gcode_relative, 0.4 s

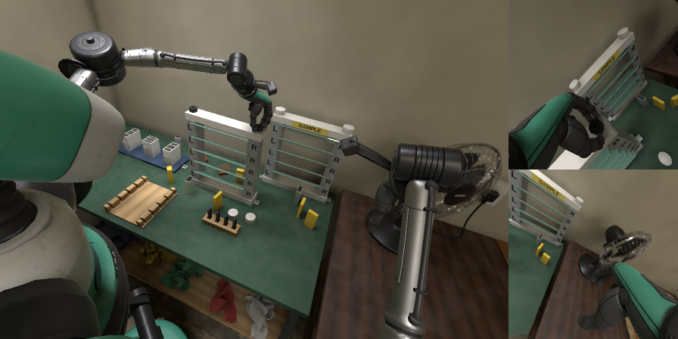R 599 -174 361, 1 -2 -100, 96 27 1, 66, tips 15 6 125, 23 87 126, 6 87 126, -10 40 66, -21 39 60. L 614 280 343, 1 -1 -100, -96 -29 0, 33, tips 15 -23 124, 24 -70 126, 6 -71 125, -10 -41 60, -22 -41 55. Base. Camera 159 -281 721, 50 61 -62, 82 -57 10

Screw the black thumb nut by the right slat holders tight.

T1 G91 G1 X0.0 Y0.0 Z0.0 A0.0 B0.0 C0.0 S65.4
T2 G91 G1 X1.6 Y0.5 Z0.1 A0.1 B0.5 C42.5 S33.3
T2 M100 (ring) 1.1 1.8 2.8
T2 M100 (little) -0.6 -0.3 0.9
